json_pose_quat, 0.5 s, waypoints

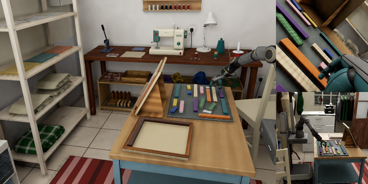R 378 -423 46, 3 1 -100, 100 1 3, 17, tips 13 18 104, 13 60 105, 6 36 62. Base. Camera 536 1145 702, 21 -89 -40, -98 -21 -3
{"arm": {"position": [0.378, -0.423, 0.046], "rotation": [0.010, 0.702, 0.711, 0.014], "gripper": 0.017, "thumb": [0.013, 0.018, 0.104], "index": [0.013, 0.060, 0.105], "middle": [0.006, 0.036, 0.062]}, "base": [0.000, 0.000, 0.000]}

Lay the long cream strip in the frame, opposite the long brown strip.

{"arm": {"position": [0.376, -0.422, 0.020], "rotation": [0.011, 0.702, 0.712, 0.011], "index": [0.013, 0.061, 0.105], "middle": [0.006, 0.036, 0.061]}}
